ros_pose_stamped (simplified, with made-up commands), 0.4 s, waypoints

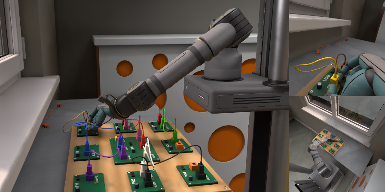R 545 174 832, 65 -5 -76, 10 -98 16, 3, tips 18 28 89, 16 49 91, 6 38 53. Base. Camera 537 1092 1133, -17 -96 -22, -98 17 -1
pose: {position: {x: 0.5455, y: 0.1735, z: 0.8324}, orientation: {x: 0.935, y: 0.074, z: 0.344, w: 0.056}}
gripper: {position: 0.0029}
thumb: {thumb_x: 0.0177, thumb_y: 0.0279, thumb_z: 0.0890}
index: {index_x: 0.0155, index_y: 0.0492, index_z: 0.0912}
middle: {middle_x: 0.0057, middle_y: 0.0375, middle_z: 0.0528}
base: {forward: 0.0000, left: 0.0000, turn_left: 0.000}

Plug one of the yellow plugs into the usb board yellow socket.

pose: {position: {x: 0.5458, y: 0.1727, z: 0.8218}, orientation: {x: 0.935, y: 0.075, z: 0.340, w: 0.058}}
gripper: {position: 0.0000}
thumb: {thumb_x: 0.0172, thumb_y: 0.0483, thumb_z: 0.0782}
index: {index_x: 0.0194, index_y: 0.0299, index_z: 0.0787}
middle: {middle_x: 0.0052, middle_y: 0.0376, middle_z: 0.0529}
